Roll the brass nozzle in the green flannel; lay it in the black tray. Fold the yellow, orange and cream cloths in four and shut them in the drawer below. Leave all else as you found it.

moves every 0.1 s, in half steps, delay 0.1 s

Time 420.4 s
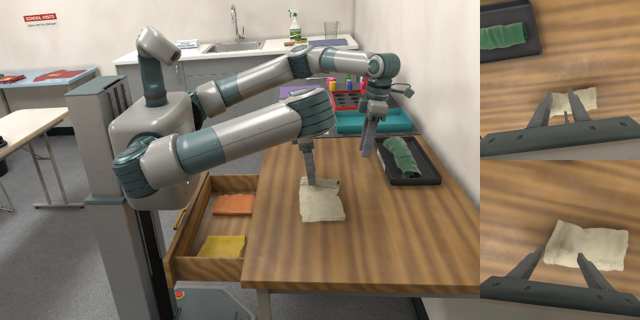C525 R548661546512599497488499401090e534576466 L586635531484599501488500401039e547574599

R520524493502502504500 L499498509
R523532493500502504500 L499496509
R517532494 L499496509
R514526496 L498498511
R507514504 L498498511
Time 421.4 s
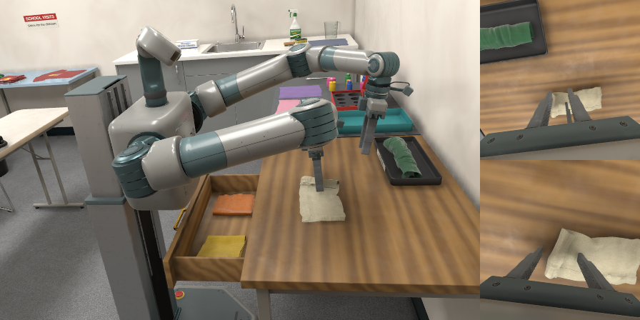C525 R554669551509600498487499401090e535584470 L587635536484599502488500401039e546574603

R507498560 L498498511
R507498564e494508566 L498498511
R507498564 L500498512
R507498560 L500496512
R505498554 L499496509
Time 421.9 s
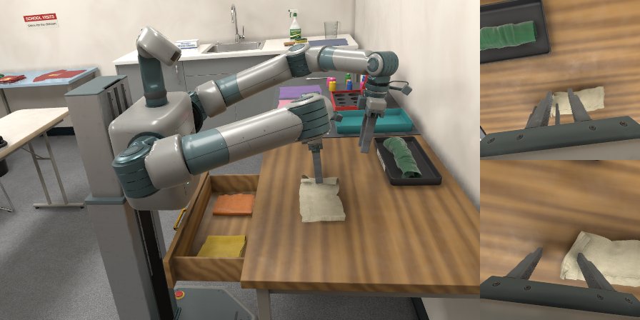C525 R556669564508600498487499401090e534585482 L587635539484599502488500401039e546574605

R505498547 L499498509
R503498534 L498498508
R500496523503498499493 L498498508
R498490511 L499498506
R494480503502500501492 L499498506
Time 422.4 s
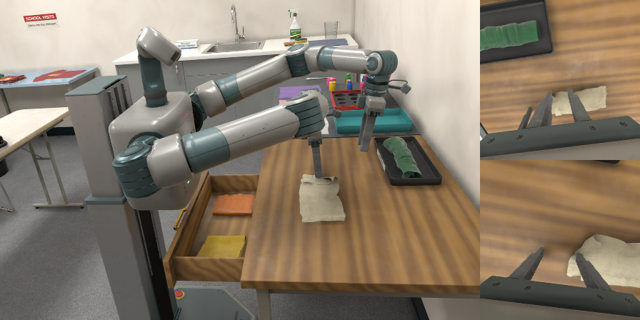C525 R557669573509600499488500401083e532587492 L587635541484599502488500401039e546574607

R492464498500500500500 L499498506
R489452496500500500493 L499498506
R486446496 L500498504
R487446495500500500492 L498498503
R487454495
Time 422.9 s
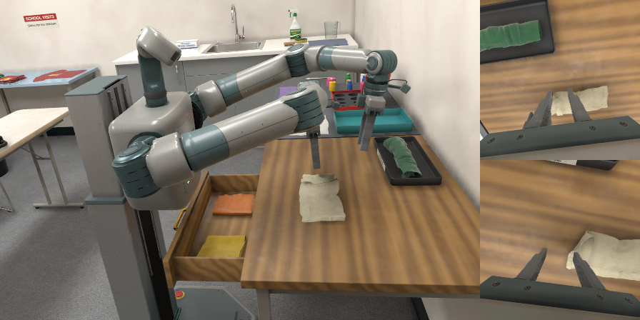C525 R555659573508600499488500401060e532581491 L587635543484599502488500401039e545574608

R490464497
hold
hold
hold
hold
hold
